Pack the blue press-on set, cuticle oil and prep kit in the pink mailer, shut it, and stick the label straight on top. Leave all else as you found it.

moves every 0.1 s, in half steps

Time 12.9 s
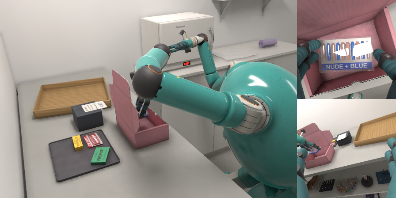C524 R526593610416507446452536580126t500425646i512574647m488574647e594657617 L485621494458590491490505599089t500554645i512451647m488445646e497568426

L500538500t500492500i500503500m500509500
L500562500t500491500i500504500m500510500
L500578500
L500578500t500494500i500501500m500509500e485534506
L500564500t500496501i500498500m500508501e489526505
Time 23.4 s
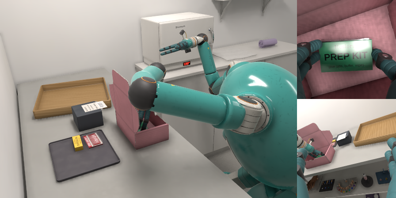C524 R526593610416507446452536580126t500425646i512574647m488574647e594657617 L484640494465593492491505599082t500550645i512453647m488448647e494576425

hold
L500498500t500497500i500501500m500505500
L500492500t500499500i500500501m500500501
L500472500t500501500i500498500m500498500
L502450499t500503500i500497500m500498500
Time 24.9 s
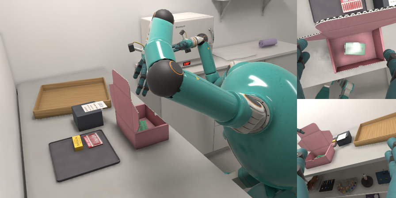C524 R526593610416507446452536580126t500425646i512574647m488574647e594657617 L486586477459591501481491598125t500571645i512430647m488429646e508559408

L445424468504498501500
L430442475
L414478486500498500500
L407512494498498499500
L409542502496498499500
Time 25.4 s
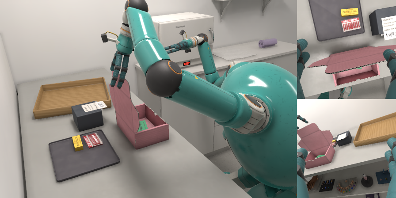C524 R526593610416507446452536580126t500425646i512574647m488574647e594657617 L464579472460592501480491597125t500571645i512429647m488429646e507560409

L416560504495498497500
L423572502495498497500e479526513
L429576500497498497500e480526510
L432578501497498497500
L434580503496500495500
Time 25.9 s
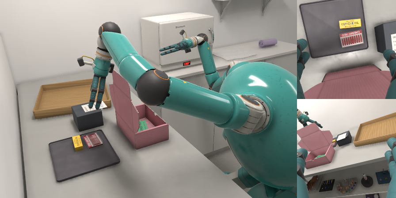C524 R526593610416507446452536580126t500425646i512574647m488574647e594657617 L444599473464593496478496597125t500571645i512429647m488429646e501567414

L437582500496500493500
L439584499496498493500
L442586500496498493500
L444586502497498490500
L449588503497498490500
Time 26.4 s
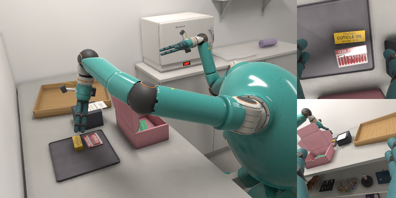C524 R526593610416507446452536580126t500425646i512574647m488574647e594657617 L428623472473596491476502597125t500571645i512429647m488429646e494578422

L457584502498500492500
L473568500499500496500
L487548500
L496526499
hold
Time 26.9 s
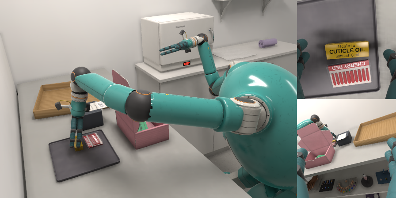C524 R526593610416507446452536580126t500425646i512574647m488574647e594657617 L422637472476597491476503597125t500571645i512429647m488429646e490586427

hold
hold
hold
L499512498500496500500t500495500i500504500m500505500
L497526497500494500500t500488500i500512500m500513500
L497530497t500492501i500503501m500502501
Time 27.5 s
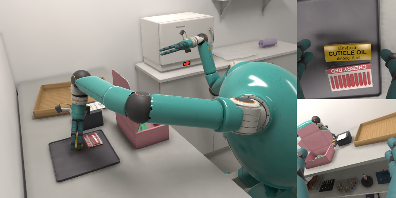C524 R526593610416507446452536580126t500425646i512574647m488574647e594657617 L422640472476597490474503596109t500563646i512437647m488438646e490588427

L497524497i500502501m500503501
Lt500503500i500503500m500504500
L500504500t500500499i500503499m500504499
L500504500t500498499i500502499m500503499
Lt500496500i500503500m500502500
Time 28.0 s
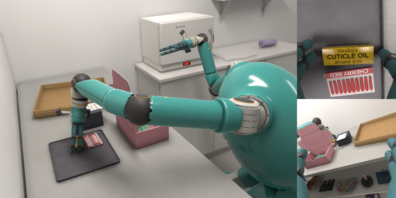C524 R525593610416507446452536580126t500425646i512574647m488574647e594657617 L422643471476597490474503596105t500562645i512439647m488441646e490589426

Lt500497501i500502501m500503501
Lt500492502i500506501m500507501
hold
L499500498t500489502i500507501m500508501
L501502496t500490501i500506501m500506501
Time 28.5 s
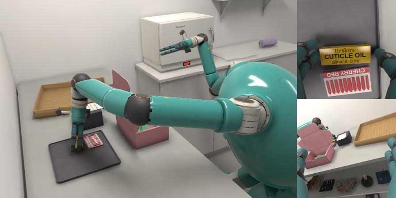C524 R526593610416507446452536580126t500425646i512574647m488574647e594657617 L422643471476597490474503596090t500555647i512447648m488449648e490589426

L501502496
hold
L499502498498500499500
hold
hold
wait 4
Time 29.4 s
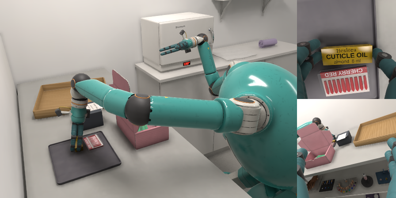C524 R526593610416507446452536580126t500425646i512574647m488574647e594657617 L422643471476597490474504596084t500551647i512450649m488451648e490589426

L502478499500500500500
L506452500e508470500
L518426505501504504500t500489498i500509498m500510498
L530412510502508508500
L537404512503508510500t500490498i500508498m500513498
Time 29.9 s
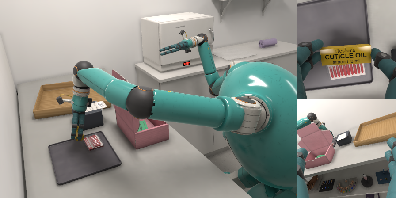C524 R526593610416507446452536580126t500425646i512574647m488574647e594657617 L426628472473596491476502597077t500548646i512456647m488451647e492581423

L541404513502508508500t500488499i500507499m500517499
L544408514502510506500t500488499i500506500m500518499
L546408516502510506500m500516499
L548408515504508505500t500491499i500500501m500514500
L551410516504508505500t500494500i500497500m500512500
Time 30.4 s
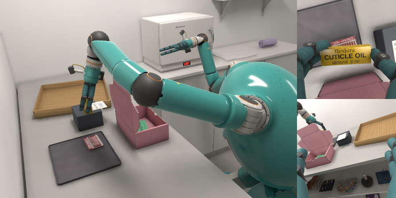C524 R526593610416507446452536580126t500425646i512574647m488574647e594657617 L438602476466594497484498599073t500547646i512463647m488451646e497570420

L553412518501508504500t500496500i500495500m500510500
L556414519501508504500t500497500i500495500m500509500
L561422522503508503500t500498500i500496500m500508500e523458506
L566426526503508503500i500497500
L573434529505508503500
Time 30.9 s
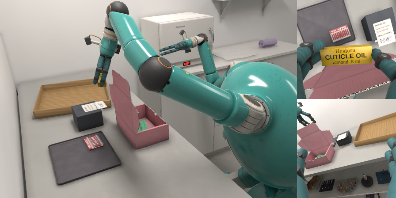C524 R526593610416507446452536580126t500425646i512574647m488574647e594657617 L454579482462592502492495600078t500549646i512457647m488451647e503559421

L580444531505508503500t500495500i500501500m500510500
L586462531505506503500t500493500i500502500m500511500
L592482535504506501500t500492500i500503500
L585516535504506499500
L576546532499506498500t500493500i500501500m500509500
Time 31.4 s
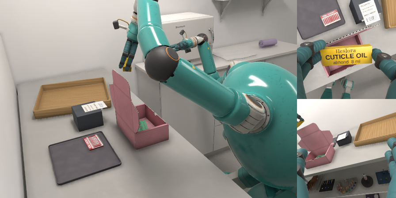C524 R526593610416507446452536580126t500425646i512574647m488574647e594657617 L477572492460591509499490600076t500549646i512459647m488452647e507554422

L557572523497504497500t500494500i500499500e494510495
L536590515494504493500t500495500i500498500m500508500e488518495
L519600507491504492500t500496500m500507500e481526499
L509602503489502493500i500498500
L502602501489502491500
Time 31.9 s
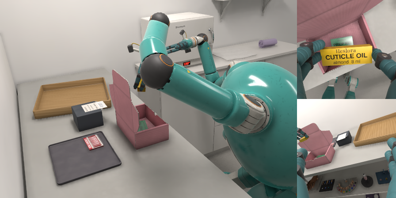C524 R526593610416507446452536580126t500425646i512574647m488574647e594657617 L487594495464593505502496600078t500549646i512458647m488452647e503560421

L496602499491504490500t500494500i500500499m500509500
L491604497492504488500t500493500i500501500
L491602497492504488500i500502500m500510500e479540500
L495598497i500501500m500509500
L498586499499502496500
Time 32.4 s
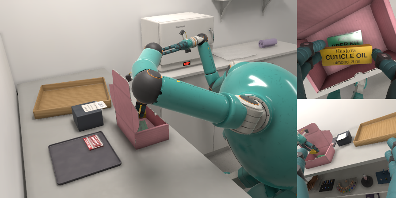C524 R525593610416507446452536580126t500425646i512574647m488574647e594657617 L486625495473596497505504600077t500549646i512458647m488452647e496571422

L498568501t500494500i500499500m500508500
L500552500t500495500
L500526500m500507500
Li500499500
L500500500
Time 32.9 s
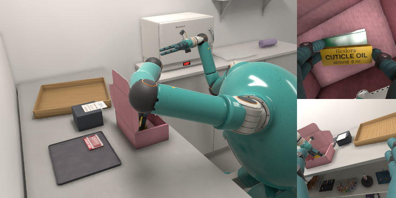C524 R526593610416507446452536580126t500425646i512574647m488574647e594657617 L486636495474597498506504600078t500549646i512457647m488452647e494577422

Lm500508500
R501498502t500504500i500496500m500496500 Lt500496500m500506500
R507484510506498498500t500512500i500488500m500488500 L500498500t500499500m500502500
R514468521513494496500 Lt500501500m500499500
R522452533521492492500t500510499i500490499m500490499 L500494500t500502500i500498500m500498500
R528440544526490490500t500507500i500489500m500489500 L500490500t500503500i500496500m500497500
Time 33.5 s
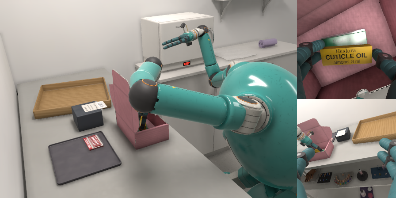C524 R529585615419517444449528581104t500439646i512559647m488559647e595646623 L486636495474597498506504600081t500551646i512457647m488450647e494577422

R533432547528490490500t500506500i500489500m500489500e522382548 L502472499t500504500i500495500m500496500
R533430547528490490500t500506500i500488500m500488500e537372539 L503452497t500506500i500489500m500494500
R532432545528490490500t500506500i500489500m500489500e545368526 L516438483t500504500m500496500
R527438542527490492500t500507500i500488500m500488500e531376514 L532436466i500493500
R522452531521492494500t500508500i500488500m500488500 L549452446
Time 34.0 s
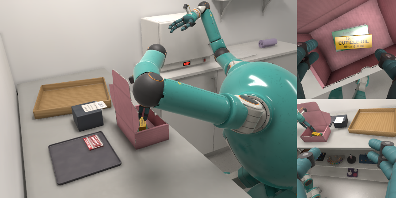C524 R538567627428539443442512581076t500449646i512542647m488542647e603612632 L491622489474597498506504600094t500556646i512445647m488445647e498571418

R515466523513494496500t500509500i500488500m500488500 L561470430
R507482510t500509500i500488500m500488500 L564484427e535484433
R503494503502500499500t500509500i500495500m500495500 L561492432
Rt500509500i500495500m500495500 L551496445
Rt500512500i500496500m500496500 L534496461
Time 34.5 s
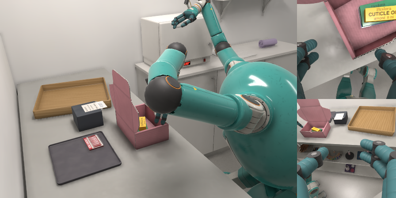C524 R539564630429542443441509580050t500462646i512530647m488530647e604603632 L507618472474597498506503600095t500557646i512445647m488445647e506567402

Rt500501500i500498500m500498500 L517498480
Rt500508498i500492498m500492498
Rt500504500i500499500m500499500
Rt500505500
Rt500504500i500498500m500498500
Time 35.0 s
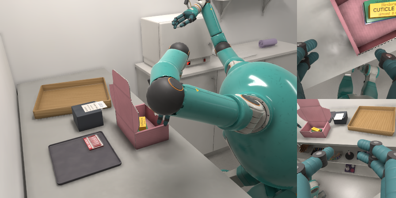C524 R539564630429542443441509580039t500471645i512526647m488526647e604604632 L508618470474597498506504600095t500557646i512445647m488445647e507567399

Rt500502500i500501500m500501500 B499500505
B498499513
B497498522
B496497531
Ri500501500m500501500 B495496539
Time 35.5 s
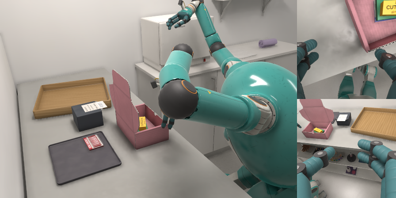C524 R530564624434542438435509575038t500472645i512526646m488526646e596604632 L511618463475597496498504600095t500557646i512445647m488445647e514567394

B494495547
B493495554
B492494561
B491494566
B491493571
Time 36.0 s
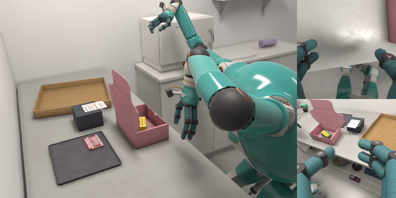C524 R506564605450542424420509559038t500472645i512527646m488527646e570604628 L524618444476597490475504597095t500557646i512445647m488445647e541567378

B491493575
B491492577
B490492579
R500500500 B490492581
B490492580
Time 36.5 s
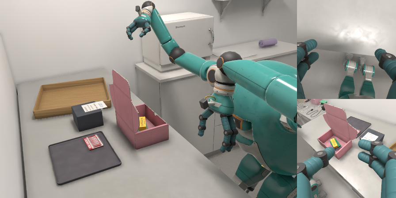C524 R481564572475542413406509532038t500472645i512527646m488527646e536603613 L547618424480597484448504585095t500557646i512445647m488445647e582567366

B490492579
B490493577
B491493573
B491493569
B492494564
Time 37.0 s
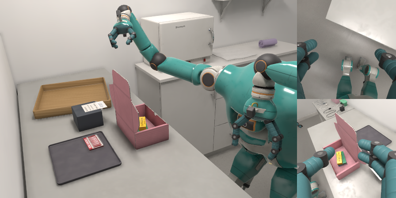C524 R468564536500542409401509504038t500472645i512527646m488527646e509603590 L573618412486597479426504567095t500557646i512445647m488445647e624567367

B493495557
B494495551
B494496544
B495496536
B496497527
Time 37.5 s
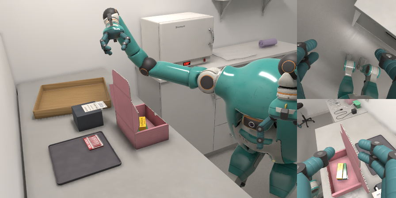C524 R466564513516542411401509487038t500472645i512527646m488527646e495604572 L590618409489597477415504553095t500557646i512445647m488445647e650567373

B498498518
B499500509
hold
hold
hold
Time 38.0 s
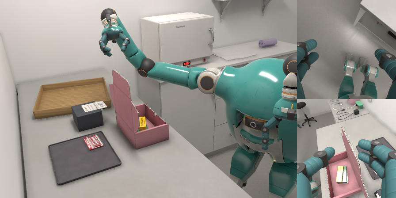C524 R466564510518542411402509485038t500472645i512527646m488527646e493604568 L592618408490597476414504551095t500557646i512445647m488445647e655567375

hold
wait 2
L498500501
L492496502500504500500
L482492503501510502500
L470486505502516501500
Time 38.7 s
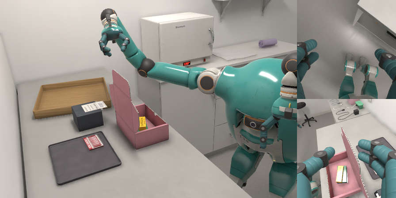C524 R466564510518542411402509485038t500472645i512527646m488527646e493604568 L590617409489597477416503554095t500557646i512445647m488445647e654567375

L461482507502524501500
L449476511501530504500
L439472514501536504500
L430468518502542506500
L423464523504546507500
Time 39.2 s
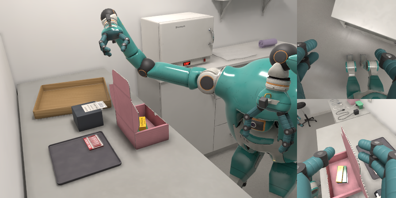C524 R466564510518542411402509485038t500472645i512527646m488527646e493604568 L577611412481597482433501574095t500557646i512445647m488445647e643567375

L418460526504550507500
L413458530503554510500e433512507
L410458535501556512500e430514510
L409458537502558514500e429514515
L407456540501560516500e428516519
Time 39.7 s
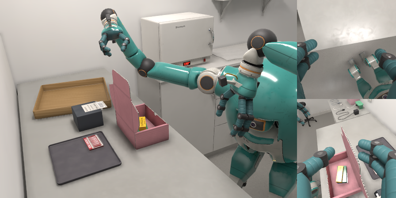C524 R466564510518542411402509485038t500472645i512527646m488527646e493604568 L550598421466594499483495598095t500557646i512445647m488445647e624569378

L410460541501560516500e429522521
L414464542501560518500e432522524
L416468541501558518500e435522527
L420472538502556520500e438526529
L423478537502552520500e442530530
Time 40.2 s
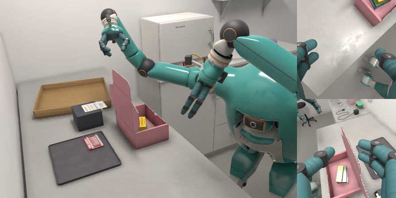C524 R466564510518542411402509485038t500472645i512527646m488527646e493604568 L526588433457587522539496592095t500557646i512445647m488445647e605575386

L429486535504548520500e443526533
L435490534502544520500e448528534
L440496530502540520500e455530532
L447500526503536518500e463526530
L455506524503530516500e465524529
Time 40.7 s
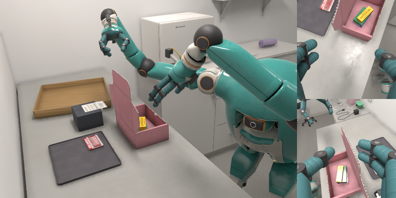C524 R466564510518542411402509485038t500472645i512527646m488527646e493604568 L510585441455580540570504572095t500557646i512445647m488445647e591582395

L461508522502526514500e469522528
L466510518501522512500e476520524
L473508514501516512500
L480510510502512508500
L488504508502508506500
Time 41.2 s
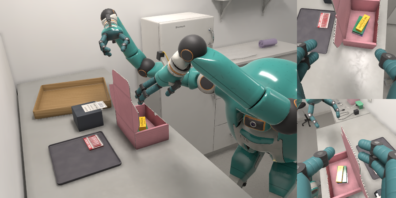C524 R466564510518542411402509485038t500472645i512527646m488527646e493604568 L500588446456574551583512555095t500557646i512445647m488445647e585587401

L495502506
hold
L500500500500500500500
hold
hold
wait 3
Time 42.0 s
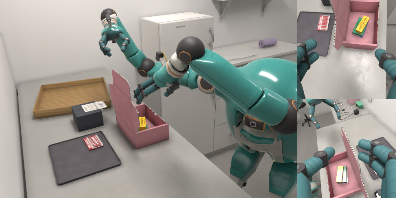C524 R466564510518542411402509485038t500472645i512527646m488527646e493604568 L499588447456573552584513553095t500557646i512445647m488445647e585587402

L498498499
hold
L500500500
hold
Lt500495500i500502500m500502500
R495512506505498503500 L494506502t500486500i500510500m500511500
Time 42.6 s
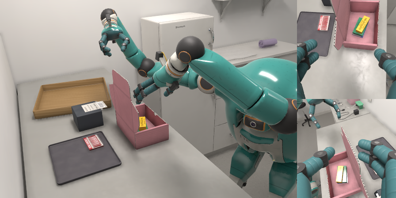C524 R466564510518543411402509485038t500472645i512527646m488527646e493604568 L499588447456573552584513553091t500554646i512446647m488446647e584587402

R489528514511496507500 L487512504i500512500m500512500
R482548522517494514500e508498514 L481516508501498498500t500492500i500512500m500512500
R475562528522492517500e516494525 L478516509t500497500i500512500m500512500
R476570530524490518500e516496525 L476518509t500498500i500512500m500512500
R477574530523488520500e519498530 L473520508t500496500i500512500m500512500
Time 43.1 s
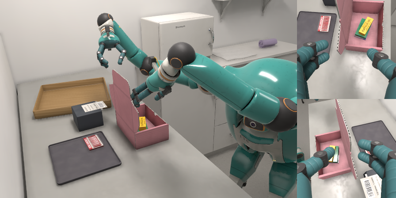C524 R460580517517560422403498478038t500472645i512527646m488527646e496603572 L493592449456573552583512554061t500543646i512465647m488465647e582588406

R478576525521488521500e519504530 L474520505500498500500t500491500i500506500m500506500
R481572520520488519500e515506523 L479518508t500488500i500505500m500505500
R486556515515490516500e514502521 L483514507499498502500t500492500i500501500m500501500
R490540509510494514500e511502517 L485512506t500498499i500506499m500505499
R495522506506496507500e504506505 L491508505t500498500i500502500m500502500
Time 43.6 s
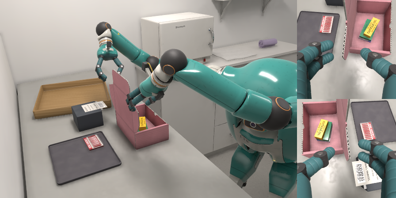C524 R456596521513573433406487468038t500472645i512527646m488527646e500604579 L488597451455573551583513555043t500532645i512472646m488472646e579589410

R499508502e500502500 Lt500496500i500502500m500502500
Lt500491498i500504499m500504499
Lt500499500i500501500m500501500
R500500500t500502500i500498500m500498500 Lt500499500i500502500m500502500
R500508494500502500500t500505500i500495500m500495500 L495508504t500497501i500504501m500504501
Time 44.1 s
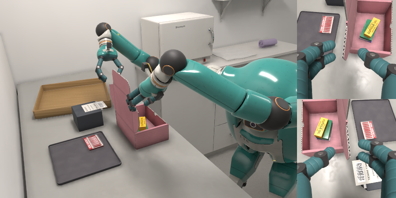C524 R456597521513573433406487468036t500473645i512526646m488526646e500604579 L488597451455573551583513555036t500527645i512475646m488475646e579589410

R504518484501506498500 L488518510
R505524480501506498500t500505500i500495500m500495500 L484524515t500496500i500505500m500505500
R504526478501506498500t500505500i500495500m500495500 L482526516501502498500t500495500i500506500m500506500
R505524480501506496500t500505500i500495500m500495500 L484526515t500495500i500506500m500505500
R505520482499506496500t500505500i500495500m500495500 L486522515502500499500t500495500i500506500m500505500
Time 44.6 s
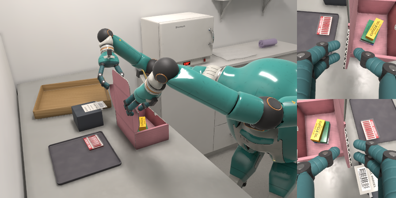C524 R457603516512573433404491473021t500481645i512518646m488518646e501608580 L483603455456573552583511554020t500519645i512483647m488482647e576591415

R503512489t500505500i500495500m500495500 L492512507t500495500i500506500m500505500
Rt500505500i500495500m500495500 Lt500495500i500506500m500505500
Rt500505500i500495500m500495500 L500500500t500495500i500506500m500505500
Rt500505500i500495500m500495500 Lt500495500i500506500m500506500
Rt500505500i500495500m500495500 Lt500495500i500506500m500506500
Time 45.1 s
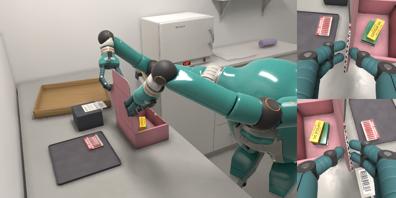C524 R457604515511573433404491474006t500489645i512511647m488511647e501610581 L483604455456573552583511555005t500512645i512491647m488490647e576592415

Rt500505500i500495500m500495500 Lt500495500i500506500m500506500
Rt500505500i500495500m500495500 Lt500495500m500505500
Rt500499500i500495500m500499500 Lt500496498i500504498m500503498
Rt500505497i500496498m500496498 Lt500490495i500509495m500507496
Rt500511494i500493496m500491496 Lt500485492i500513493m500511494
Rt500517491i500490494m500488494 Lt500485492i500512494
Rt500516492 Lt500485492i500513494m500512495
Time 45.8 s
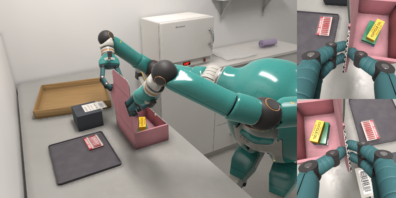C524 R457604515511573433404491474000t500492645i512507646m488508646e501610581 L483605455456573552583511555000t500509645i512495647m488494646e576592415

R502500501501508498500i500490495 L502500501501492498500
R506500500505518494500 L506500505502482493500
R511498501505526490500m500488495 L508498506503472491500
R513498502505532488500 L509498510503466489500
R515500500505536488500 L510500512505462488500
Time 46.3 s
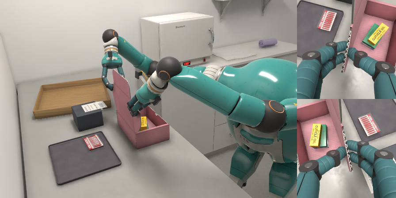C524 R459604515504575434400498492000t500493645i512507646m488509647e503612583 L484605456451575545571504570000t500509645i512495646m488493647e577592412

R514500498505536488500 L510498514507460488500
R515498495502536487500 L508500514509460487500
R515498494500536485500t500513493m500485493 L505500517509460489500t500486493i500511495m500515493
R514500492500536485500 L504500520510462491500e497498505
R516500491500538485500 L504500522512460492500
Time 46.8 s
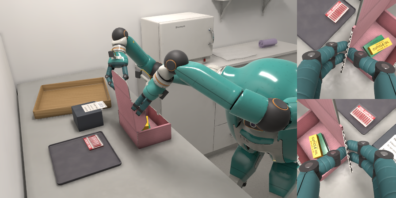C524 R462604515490577437404510527000t500493644i512507646m488509646e506614586 L486604458445577531541492591000t500508645i512495646m488492647e579590410

R518500491498538486500 L503500524513460494500
R517502489494536487500 L503502524513462496500
R517502489492536488500 L504504526514462498500
R517504489490536488500 L504504526515460500500
R519506488491534490500m500487495 L504506526515462500500i500513494m500512495
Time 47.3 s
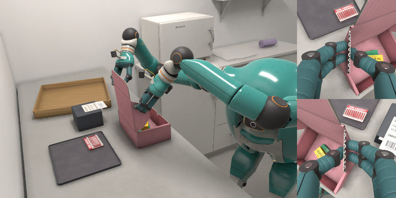C524 R466604513477576439421522558000t500493645i512508646m488508646e508617588 L488604463438576519504478598000t500509645i512494647m488494646e579589411

R519506488489534491500 L504508526513462502500
R520508490487534491500 L504510526512466507500
R522510491486530494500 L505512526513470509500
R528518496483522499500 L512518526512476511500
R535526500482516501500 L521526529511482516500
